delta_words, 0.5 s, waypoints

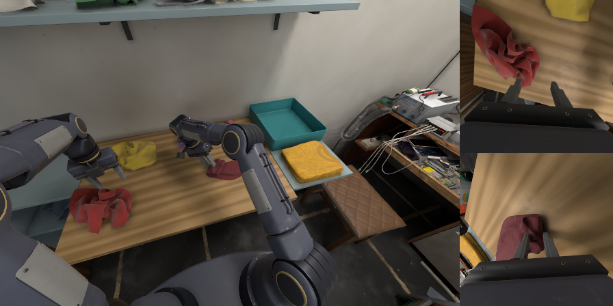R -92 606 491, 44 88 -15, -84 47 29, 28. L -402 482 318, 0 100 0, 86 0 50, 60. Base. Camera 1422, 0 73 68, 100 0 0

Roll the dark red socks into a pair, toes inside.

R right 0 tipaway 0 close 4 L right 0 B500500500
